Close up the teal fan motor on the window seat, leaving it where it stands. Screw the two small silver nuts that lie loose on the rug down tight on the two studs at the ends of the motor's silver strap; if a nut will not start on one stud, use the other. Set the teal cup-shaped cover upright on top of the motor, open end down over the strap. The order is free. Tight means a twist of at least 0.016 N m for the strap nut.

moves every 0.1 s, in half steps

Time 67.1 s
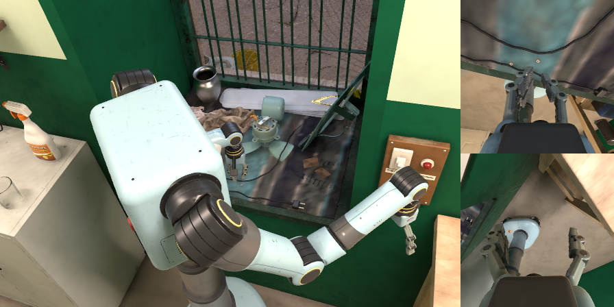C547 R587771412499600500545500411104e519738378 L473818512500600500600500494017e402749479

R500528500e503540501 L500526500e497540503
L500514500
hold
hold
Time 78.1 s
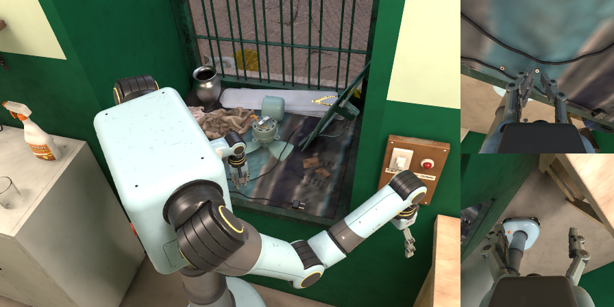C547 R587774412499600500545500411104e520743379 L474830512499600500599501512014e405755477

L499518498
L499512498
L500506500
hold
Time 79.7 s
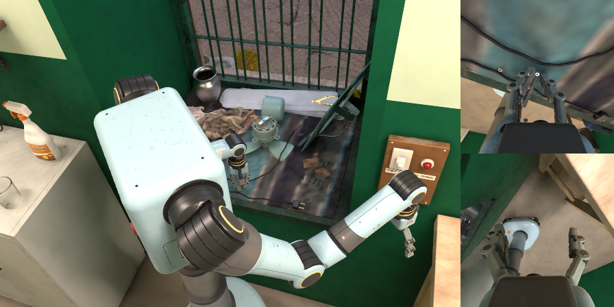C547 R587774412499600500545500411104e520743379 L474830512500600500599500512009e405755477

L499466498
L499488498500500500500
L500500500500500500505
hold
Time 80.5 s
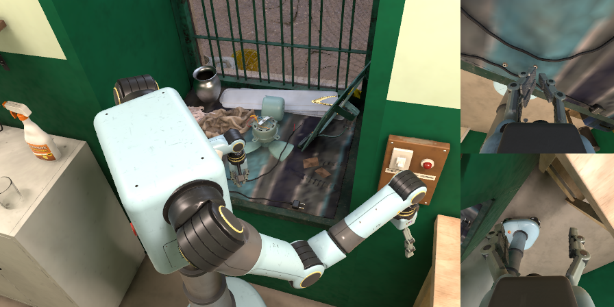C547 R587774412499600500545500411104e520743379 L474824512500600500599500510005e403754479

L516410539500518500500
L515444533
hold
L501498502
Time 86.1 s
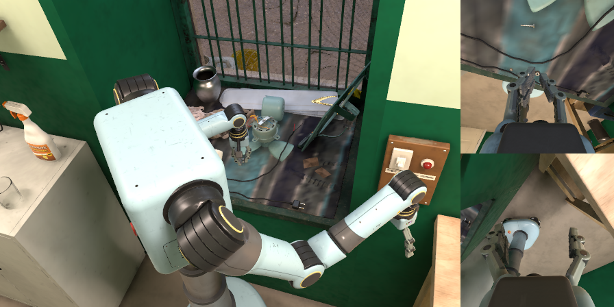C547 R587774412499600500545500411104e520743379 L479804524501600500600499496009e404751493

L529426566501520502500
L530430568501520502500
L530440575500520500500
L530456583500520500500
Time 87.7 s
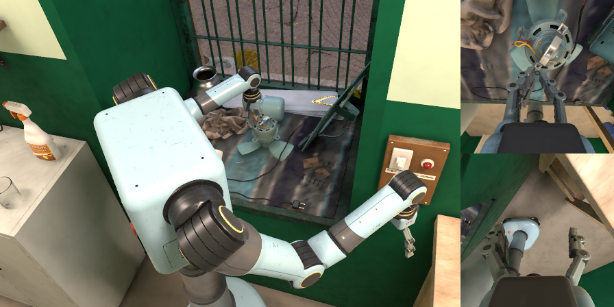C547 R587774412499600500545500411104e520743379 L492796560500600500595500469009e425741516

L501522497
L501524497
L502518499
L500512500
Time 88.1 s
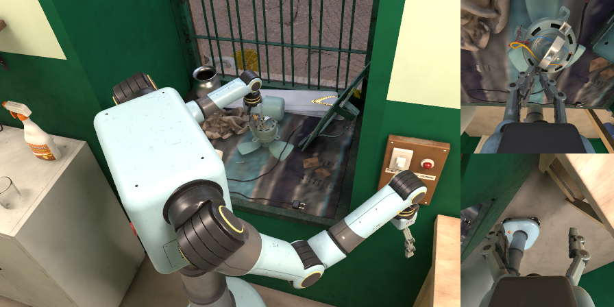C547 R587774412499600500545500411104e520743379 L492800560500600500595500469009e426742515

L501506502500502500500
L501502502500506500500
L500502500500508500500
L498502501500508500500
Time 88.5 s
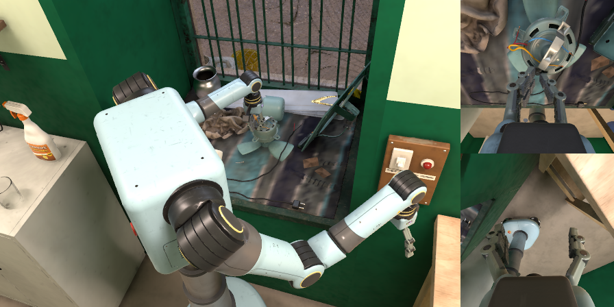C547 R587774412499600500545500411104e520743379 L492801560500600500594500466009e427742515

L498504501500510500500
L498504501500510500500
L497504499500510500500
L497500499502510499500
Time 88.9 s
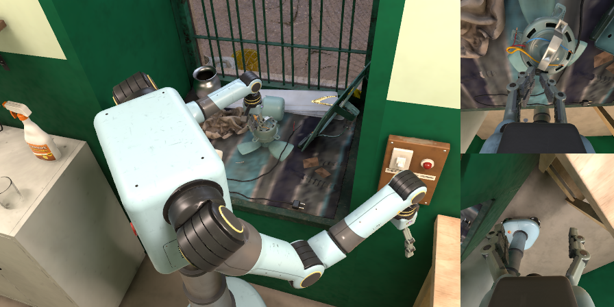C547 R587774412499600500545500411104e520743379 L492801560500600500591500459009e427742515

L499502498500510500500
L500502500500508500500
L498502501500508500500
L498502501
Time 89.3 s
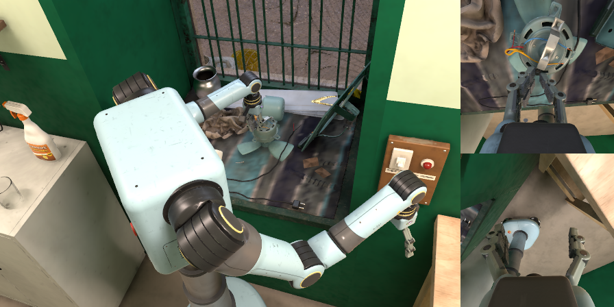C547 R587774412499600500545500411104e520743379 L492802560500600500588500453009e426742515

hold
hold
L499500498500500500506
L499500498500498500500
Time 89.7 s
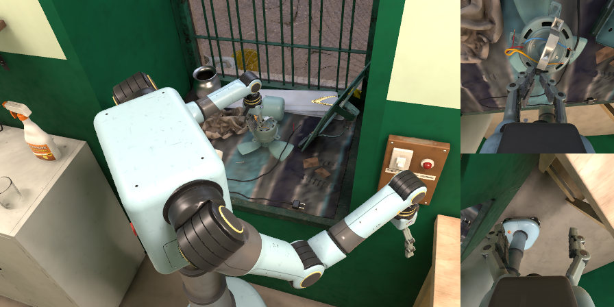C547 R587774412499600500545500411104e520743379 L492802560500600500588500453014e426742515

L500498500498488501500
L502498499498476501500
L502498499500468500500
L501500497500468500500
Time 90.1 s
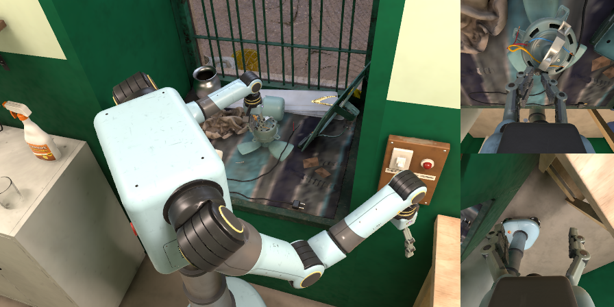C547 R587774412499600500545500411104e520743379 L492802560500600500595500469016e427742515

L501500497500468500500
L502500499500468500500
L502500499500468500500
L502498499500468500500
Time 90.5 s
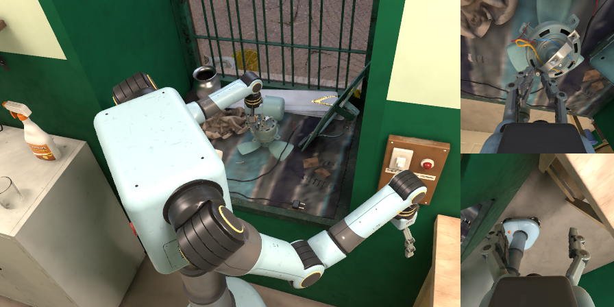C547 R587774412499600500545500411104e520743379 L492802560500600500600500492016e427742514

L502498499500468500500
L502500499500472500500
L501500497500482500500
hold
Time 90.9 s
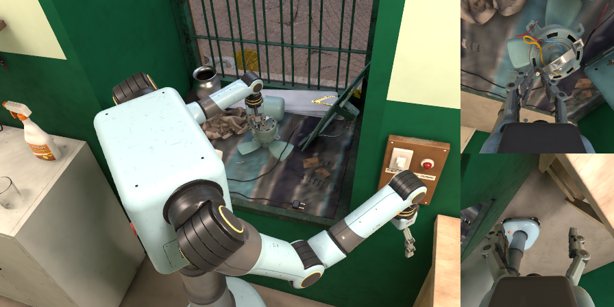C547 R587774412499600500545500411104e520743379 L493802560500600500600500509016e428742514

hold
L498500501
hold
hold
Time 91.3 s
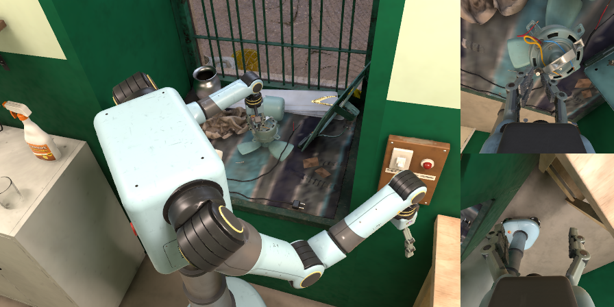C547 R587774412499600500545500411104e520743379 L493802560500600500600500509016e428742514

L500498500500500500493
L500498500500506500500
L498500501500540500500
L494500500500576500500
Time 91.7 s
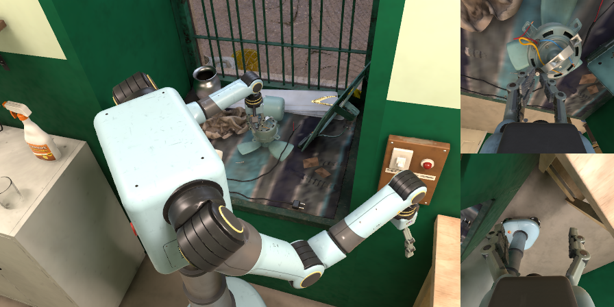C547 R587774412499600500545500411104e520743379 L493802560500600500599500490010e428742514

L492500500502596499500
L492500502502592499500
L494500502500560500500
L498498501500516500506
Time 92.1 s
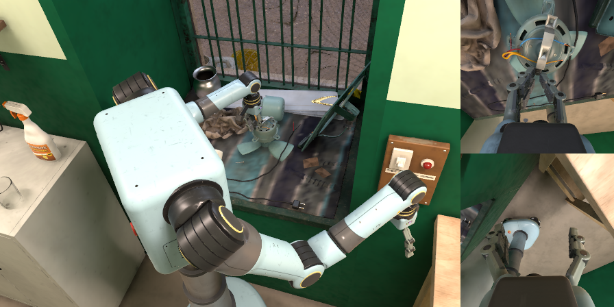C547 R587774412499600500545500411104e520743379 L491802560501600500581500441010e426742515

L501498497500464500500
L505498496498424501500
L508500498498404501500
L508500500500406500500
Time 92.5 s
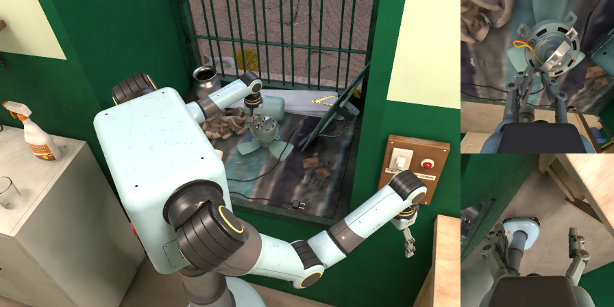C547 R587774412499600500545500411104e520743379 L493802560500600500600500491016e427742514

L504500499500440500500
L500498500500476500493
hold
L500500500500508500500
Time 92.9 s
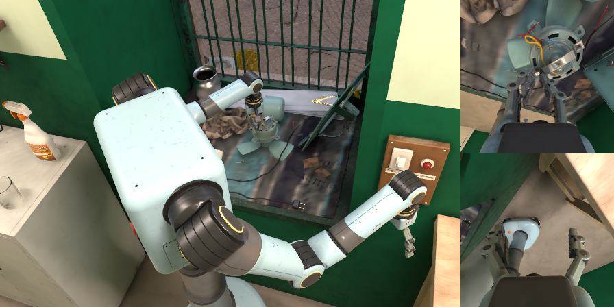C547 R587774412499600500545500411104e520743379 L493802560500600500600500509010e428742514

L497500499500542500500
L494500500500576500500
L492500502502596499500
L492500502502592499500
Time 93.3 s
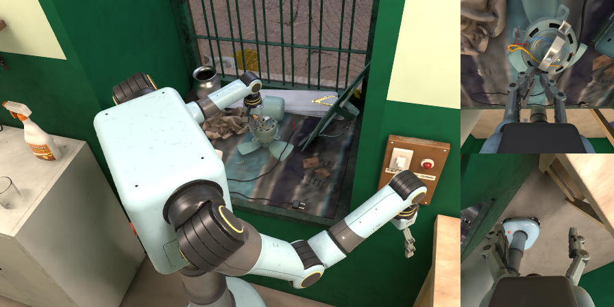C547 R587774412499600500545500411104e520743379 L492802560500600500590500456010e427742514

L496500501500560500500
L498498501500516500506
L501498497500464500500
L503500497500424500500
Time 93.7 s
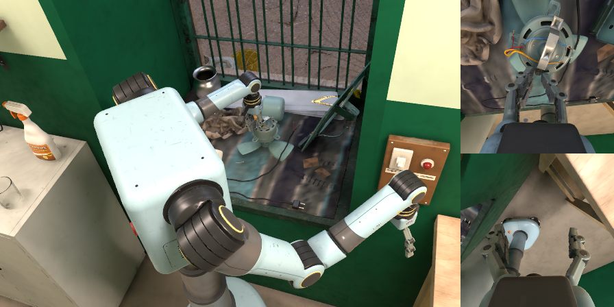C547 R587774412499600500545500411104e520743379 L492802560500600500590500457016e426742515

L508500498498404501500
L508498500498406501500
L504498499500440500500
L500500500500478500493
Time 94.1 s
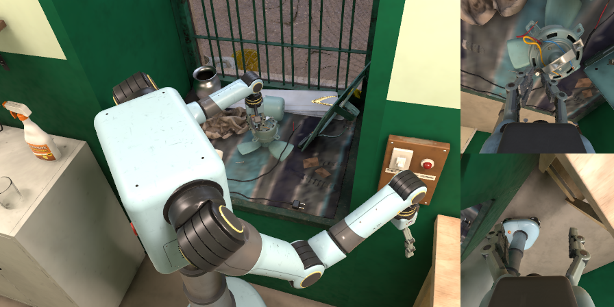C547 R587774412499600500545500411104e520743379 L493802560500600500600500509016e428742514

hold
L500500500500506500500
L497500499500540500500
L493500498502576499500
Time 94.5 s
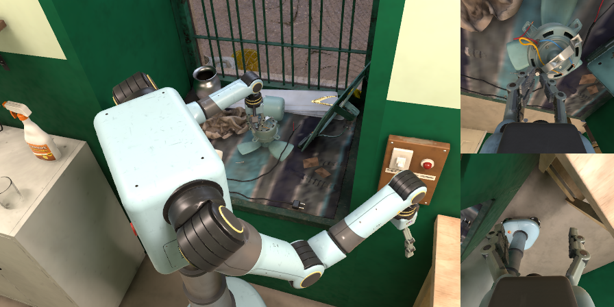C547 R587774412499600500545500411104e520743379 L493802560500600500600500490010e428742514

L492500500502596499500
L492500502500592500500
L494500502501560502500
L498498501500518500506
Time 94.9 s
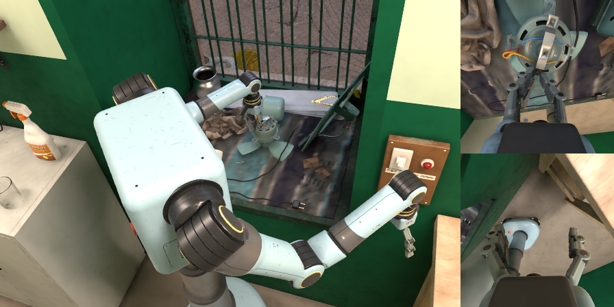C547 R587774412499600500545500411104e520743379 L491802560500600500581500442010e426742515

L501500497500464500500
L505498496500422500500
L508498498498404501500
L508498500497408499500
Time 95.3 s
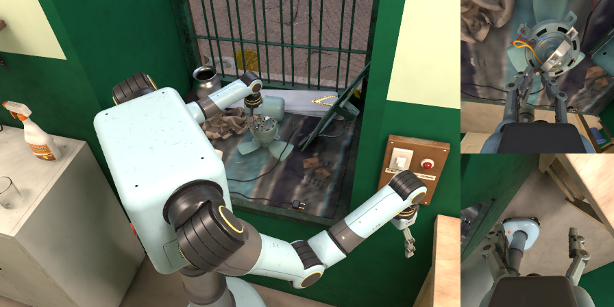C547 R587774412499600500545500411104e520743379 L492802560500600500600500491016e427742514

L504500501500440500500
L500500500500476500493
hold
L499500498500508500500
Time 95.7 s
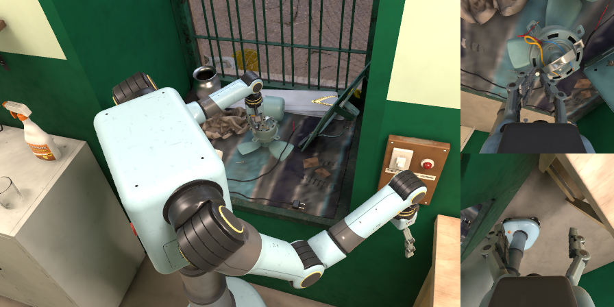C547 R587774412499600500545500411104e520743379 L493802560500600500600500509010e428742514

L497500499502540499500
L494500500502576499500
L490500503500596500500
L492500502501594502500
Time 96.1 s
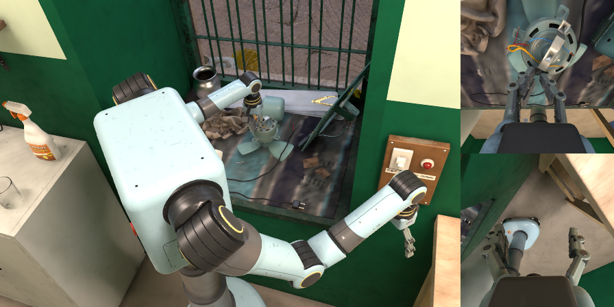C547 R587774412499600500545500411104e520743379 L492802560500600500590500457010e426742514

L496500501501560502500
L499498498500516500506
L501498497500464500500
L504500499500424500500
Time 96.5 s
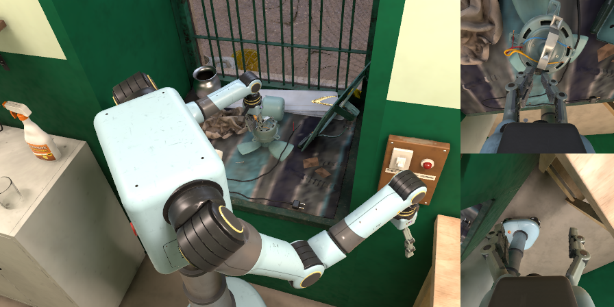C547 R587774412499600500545500411104e520743379 L492802560500600500590500457016e426742514

L508500498499404498500
L508498498499406498500
L504498499500440500500
L500500500500476500493
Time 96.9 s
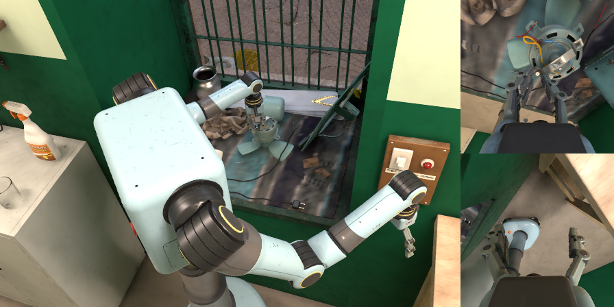C547 R587774412499600500545500411104e520743379 L493802560500600500600500509016e427742514

hold
L500500500500508500500
L496498499500542500500
L494498500500576500500
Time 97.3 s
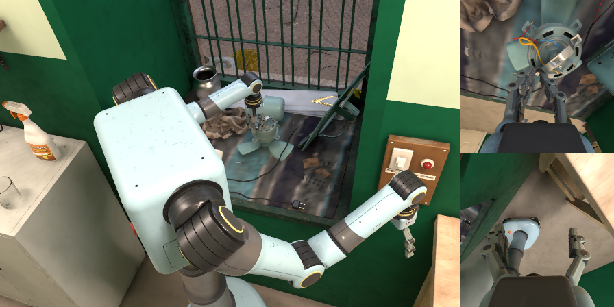C547 R587774412499600500545500411104e520743379 L492802560500600500600500490011e427742514

L492498502500596500497
L494498502501592502500
L496498501501560502500
L498498501500516500505
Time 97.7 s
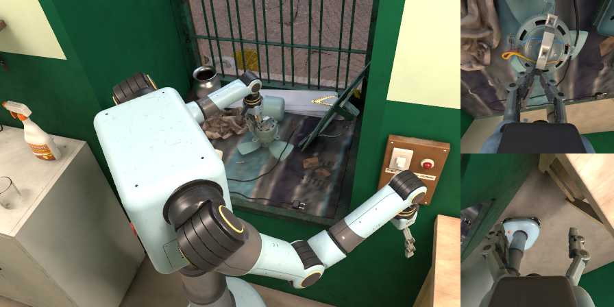C547 R587774412499600500545500411104e520743379 L491802560500600500581500442010e427742515

L501498497499464498500
L503498497500424500500
L508500498500404500500
L508500500500406500500
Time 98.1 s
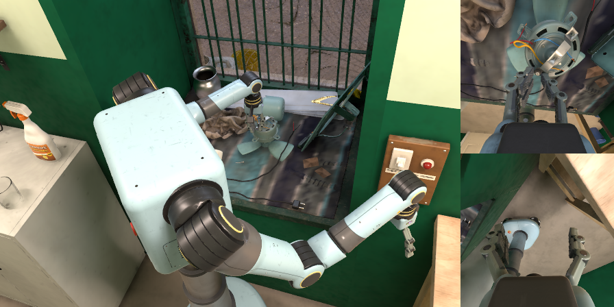C547 R587774412499600500545500411104e520743379 L493802560500600500600500491016e427742514

L504500499500440500500
hold
L499500498500496500500
hold
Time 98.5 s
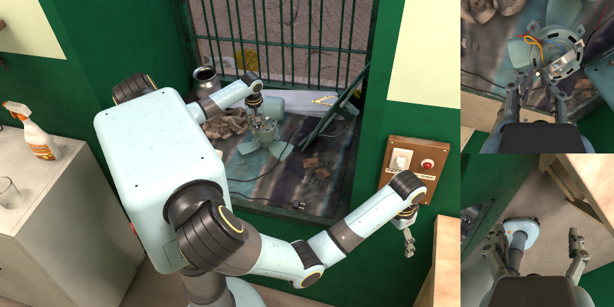C547 R587774412499600500545500411104e520743379 L493802560500600500600500509016e428742514

L500498500
hold
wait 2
L500500500
L501500502500500500493
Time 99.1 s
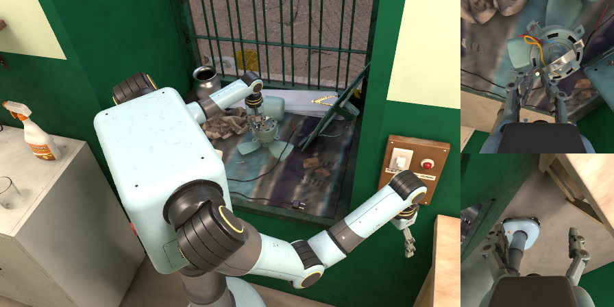C547 R587774412499600500545500411104e520743379 L493802560500600500600500509016e428742514

hold
L498500501500508500500
L496500499502540499500
L494500500502576499500
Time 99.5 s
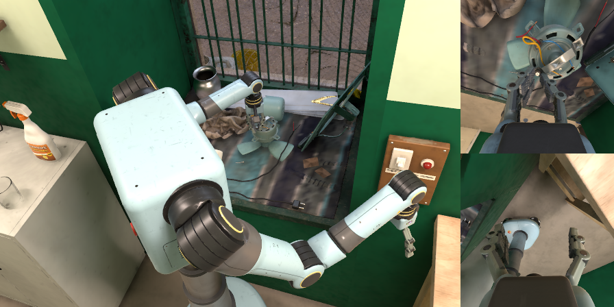C547 R587774412499600500545500411104e520743379 L492802560500600500600500498010e427742514

L492500502500596500500
L495498504500592500500
L497498503500560500500
L501500502500518500506
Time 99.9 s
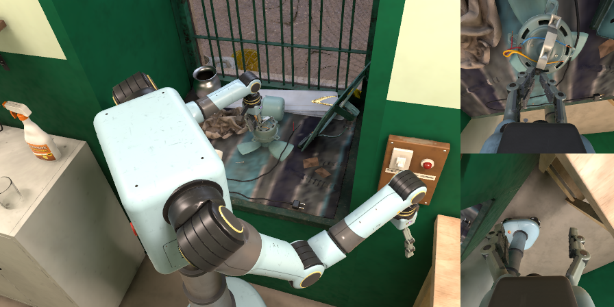C547 R587774412499600500545500411104e520743379 L491802560500600500582500443010e426742515

L502500499500464500500
L506500498500422500500
L505498496500404500500
L508498498500408500500
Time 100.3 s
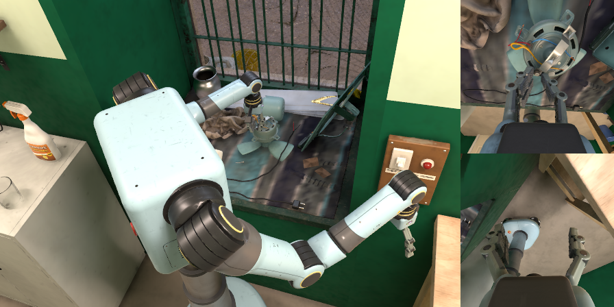C547 R587774412499600500545500411104e520743379 L492802560500600500598500482016e427742514

L504498499500440500500
L502500499500476500493
hold
L500500500500508500500
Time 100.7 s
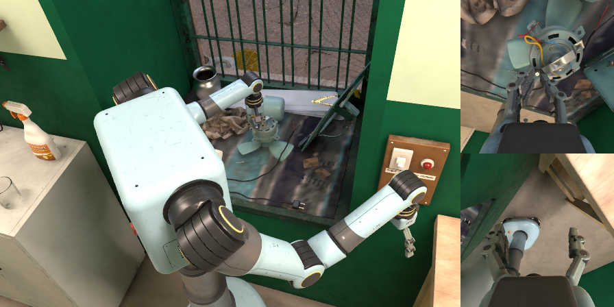C547 R587774412499600500545500411104e520743379 L493802560500600500600500509011e428742514

L496498501500540500500
L494498500500576500500
L492498500502596499500
L492498502502594499500
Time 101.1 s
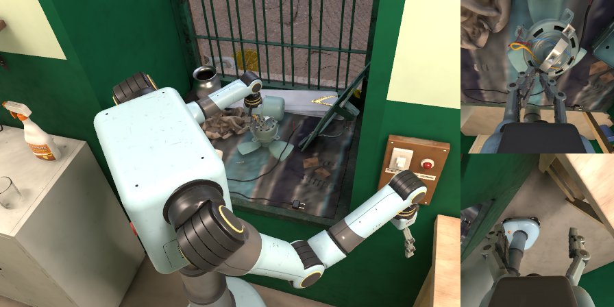C547 R587774412499600500545500411104e520743379 L492802560500600500594500465010e427742514

L494498502500560500500
L498498501500516500506
L503498497500464500500
L505498496500424500500
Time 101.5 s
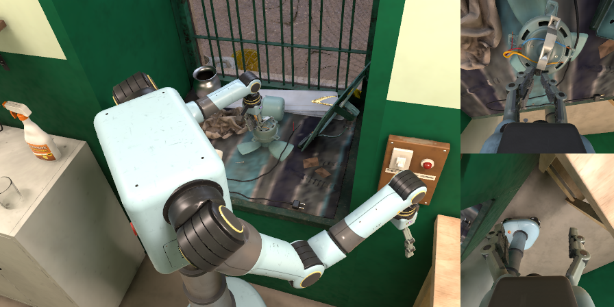C547 R587774412499600500545500411104e520743379 L492802560500600500587500450016e426742515

L508500498498404501500
L506500500498406501500
L504500499500440500500
L501500497500476500493
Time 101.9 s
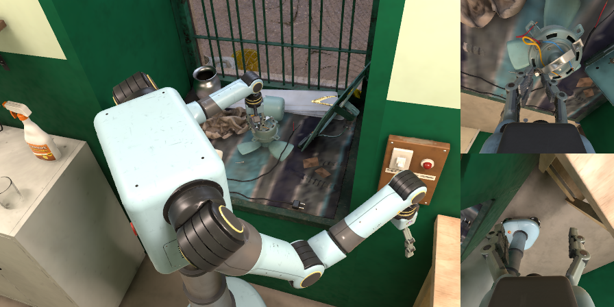C547 R587774412499600500545500411104e520743379 L493802560500600500600500507016e428742514

L499500498
L498498501500508500500
L496498501502542499500
L494498502502576499500
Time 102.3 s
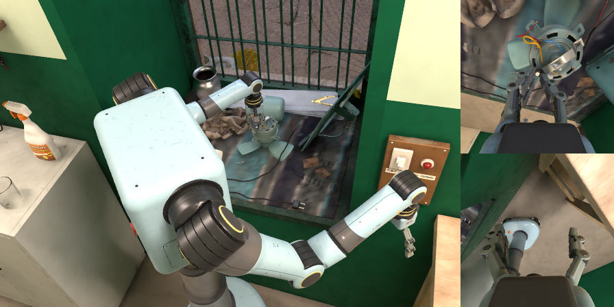C547 R587774412499600500545500411104e520743379 L493802560500600500600500498011e427742514

L494498502500594500500
L492498502500592500500
L496498501500560500500
L498498501500518500506
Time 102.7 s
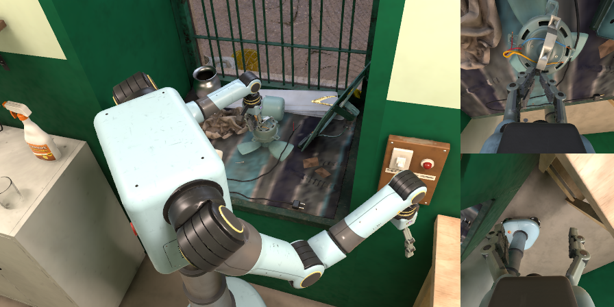C547 R587774412499600500545500411104e520743379 L491802560500600500582500443010e426742515

L503498497500464500500
L505498496500424500500
L508500498500404500500
L506500498500406500500
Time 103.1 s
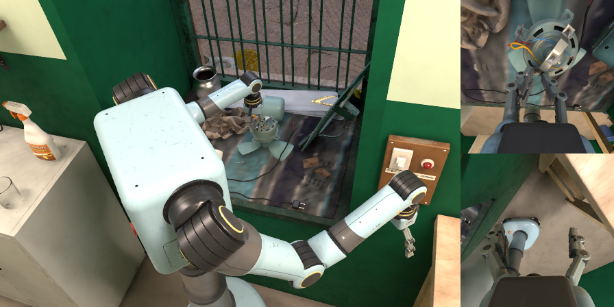C547 R587774412499600500545500411104e520743379 L492802560500600500596500473016e427742514

L504500499500440500500
L500500500500476500493
hold
L498500501500508500500
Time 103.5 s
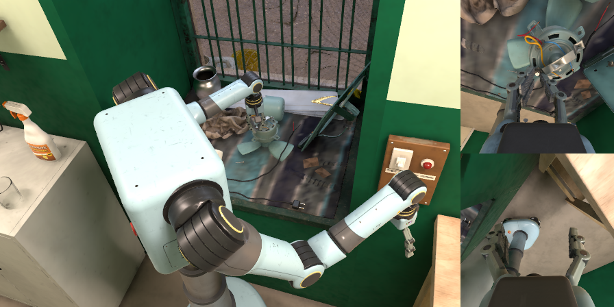C547 R587774412499600500545500411104e520743379 L493802560500600500600500510011e428742514

L498498501500542500500
L494498500500576500500
L492498500502596499497
L492498502502592499500
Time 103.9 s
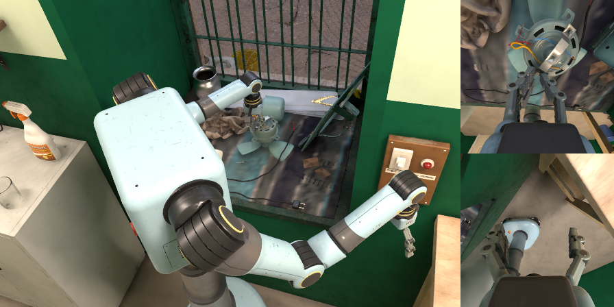C547 R587774412499600500545500411104e520743379 L492802560500600500594500465011e426742514

L496498501500560500500
L500498500500516500505
L504498499500464500500
L505498496500424500500
